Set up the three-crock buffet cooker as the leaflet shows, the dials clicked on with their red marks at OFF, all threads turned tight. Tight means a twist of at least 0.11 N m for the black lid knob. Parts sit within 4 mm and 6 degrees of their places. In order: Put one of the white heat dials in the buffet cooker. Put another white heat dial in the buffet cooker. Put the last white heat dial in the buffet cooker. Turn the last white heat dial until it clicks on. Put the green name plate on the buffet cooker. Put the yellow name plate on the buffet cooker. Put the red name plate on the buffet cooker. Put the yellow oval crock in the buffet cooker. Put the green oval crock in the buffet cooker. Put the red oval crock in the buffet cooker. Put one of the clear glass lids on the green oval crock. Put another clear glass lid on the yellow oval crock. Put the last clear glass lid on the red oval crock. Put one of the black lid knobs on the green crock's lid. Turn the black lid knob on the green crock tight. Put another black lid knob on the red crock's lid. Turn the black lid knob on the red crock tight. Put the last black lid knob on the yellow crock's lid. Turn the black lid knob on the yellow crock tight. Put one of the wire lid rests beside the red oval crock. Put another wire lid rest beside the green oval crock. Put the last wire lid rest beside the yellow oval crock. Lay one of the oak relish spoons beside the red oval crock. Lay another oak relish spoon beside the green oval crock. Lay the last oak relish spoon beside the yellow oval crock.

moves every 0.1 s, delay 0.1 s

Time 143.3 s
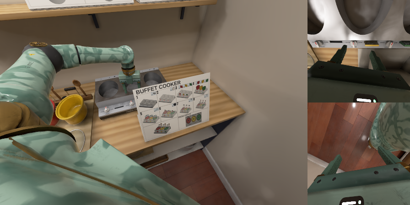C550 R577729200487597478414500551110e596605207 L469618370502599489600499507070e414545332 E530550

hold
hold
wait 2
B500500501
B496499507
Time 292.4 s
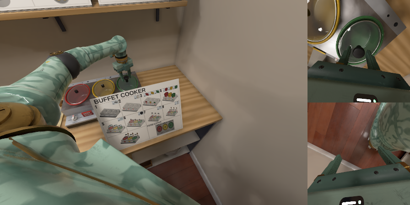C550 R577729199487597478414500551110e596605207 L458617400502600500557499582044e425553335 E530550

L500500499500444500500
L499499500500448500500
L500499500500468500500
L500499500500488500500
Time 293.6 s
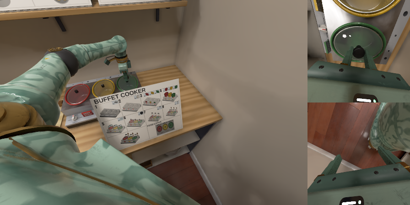C550 R577729199487597478414500551110e596605207 L458617400501600500479500598032e425551336 E530550

L500501499500544500500
L500502500500554500500
L500502500500556500500
L500503500500556500500
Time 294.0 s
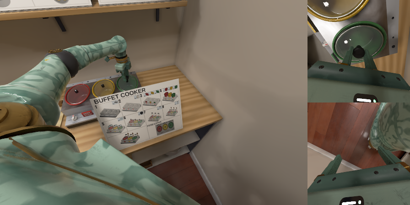C550 R577730200487597478414500551110e596605208 L458617400502600500542499591032e425553335 E530550

L500504500500555500500
L500504500500556500500
L500505500500556501500
L500505500500556501500
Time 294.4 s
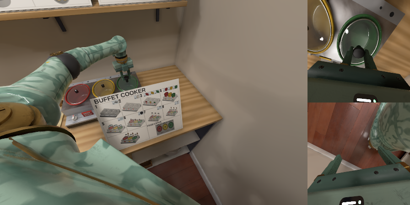C550 R577730200487597478414500551110e596605208 L458617400502600500595498530032e425555335 E530550

L500505500500556500500
L500505499500556500500
L500505499500556501500e501502500
L500505499500555501500e501501500
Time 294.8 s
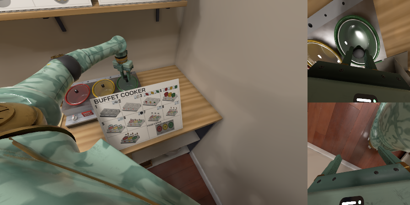C550 R577730200487597478414500551110e595605208 L458617400502600500586498450032e425556335 E530550

L500505500500556501500
L500505500500556501500
L500505500500555500500
L500505499500556500500
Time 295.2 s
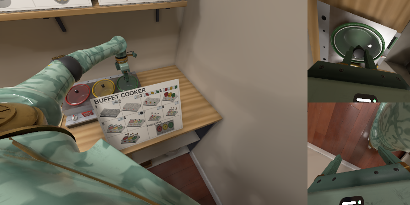C550 R577730200487597478414500551110e595606208 L458617400502600500521499402032e426557335 E530550

L500505499501556500500
L500505499501557500500
L500505500501556500500
L500505500501556500500
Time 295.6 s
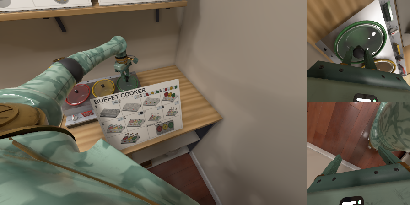C550 R577730200487597478414500551110e595605208 L458617400502600500442501419032e426559335 E530550

L500505500501556500500
L500505500500556500500
L500505499500556500500
L500505499500556500500e498502499
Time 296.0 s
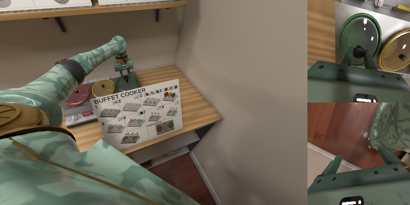C550 R577730200487597478414500551110e595605208 L458617400501600500401501489032e427560334 E530550

L500505499500555500500e499501500
L500505499500556500500
L500505499499553500500
L500505499499533500500
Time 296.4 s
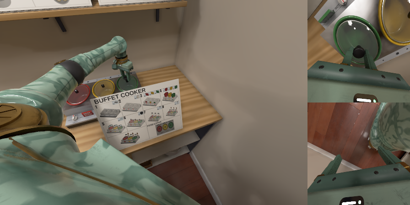C550 R577730200487597478414500551110e595606208 L458617400501600501425501566032e427561334 E530550

L500505499500511500500
hold
hold
L500505499499500500512
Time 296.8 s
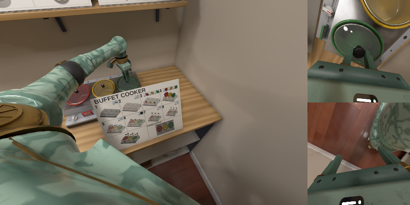C550 R577730200487597478414500551110e595606208 L458617400501600501438500579032e427561334 E530550

hold
L500503500
hold
L500498499501496500500
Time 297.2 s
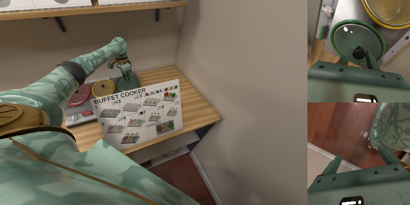C550 R577730199487597478414500551110e595605207 L458619400501600500439501579044e427561334 E530550

L500499500500477500500
L500499500500456500500
L500498500500446500500
L500498500500445500500
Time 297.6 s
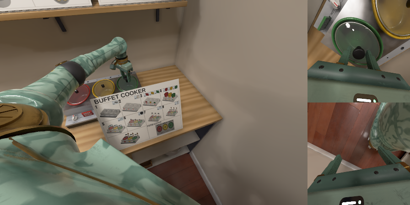C550 R577730199487597478414500551110e595605207 L458618400501600500411501545044e427561334 E530550

L500498500500444500500
L500498500500444500500
L500498500500445500500e497494501
L500499499500444500500
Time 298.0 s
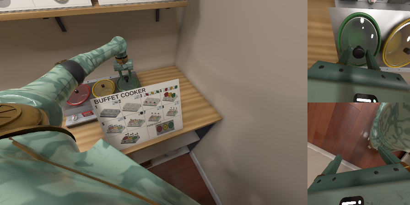C550 R577730200487597478414500551110e596605207 L458618400502600500407502464044e426559334 E530550

L500499499500445500500
L500499500500444500500
L499499500500444500500
L500500500500444500500
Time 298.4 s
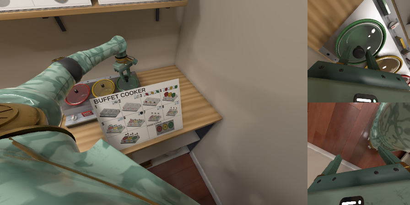C550 R577729200487597478414500551110e596605207 L458617400502600500463501407044e425557334 E530550

L500500500500445500500
L500500499500444500500
L500499499500444500500e499494501
L500499499500445499500
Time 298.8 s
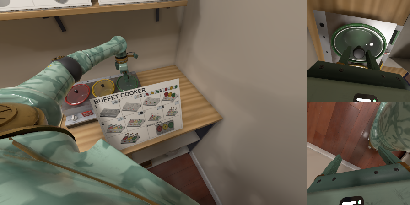C550 R577729199487597478414500551110e596605207 L458617400501600500545500411044e425556335 E530550

L499499500500445499500
L500500500499445500500
L500500500499445500500
L500499500500444500500
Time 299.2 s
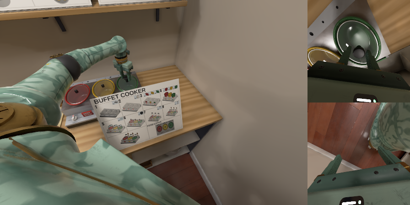C550 R577729199487597478414500551110e596605207 L458617400501600500596498472044e426555335 E530550

L500499499501444500500
L500499499500444500500
L499500500500444500500e500493501
L500500500500445500500
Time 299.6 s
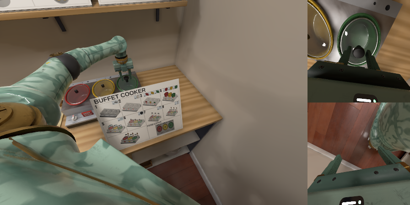C550 R577729200487597478414500551110e596605207 L458617400501600500585499553044e425553335 E530550

L500499500500445500500
L500499500500444499500
L500499500500444499500
L499500499500449500500
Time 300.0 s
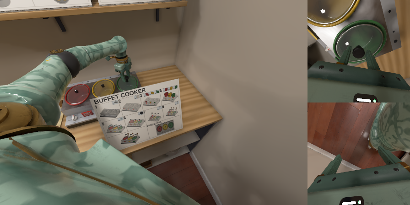C550 R577730199487597478414500551110e595605207 L458617400502600500518500598044e425552336 E530550

L499500499500468500500
L500499500500488500500
hold
hold
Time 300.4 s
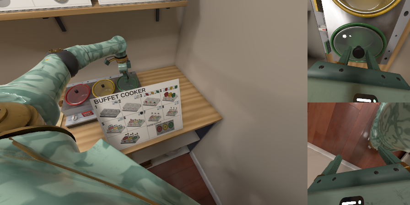C550 R577730200487597478414500551110e596605207 L458617400502600500479501598044e425551336 E530550

L500500500500500500460
L500500499500500500460
L500500499501500500467
hold
